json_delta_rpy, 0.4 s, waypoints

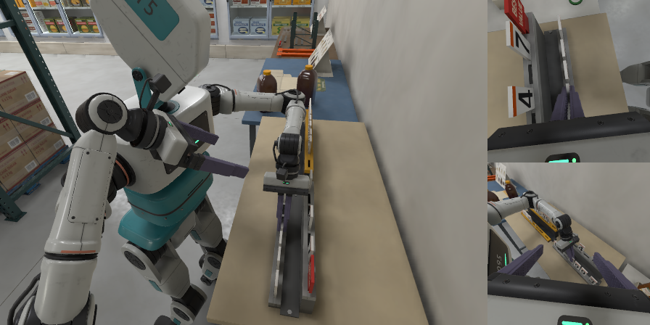R 310 -67 384, 40 68 -61, 85 -53 -3, 128. L 420 40 69, 11 -38 -92, -96 -29 0, 6. Base. Camera 575 -461 734, -38 68 -62, 89 46 -3

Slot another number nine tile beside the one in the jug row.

{"right": {"position": {"x": -0.2, "y": 0.0, "z": -0.1}}, "left": {"position": {"x": 0.0, "y": 0.0, "z": 9.0}, "rotation": {"roll": 0.0, "pitch": -0.1, "yaw": 0.0}, "grip": 0.00}}
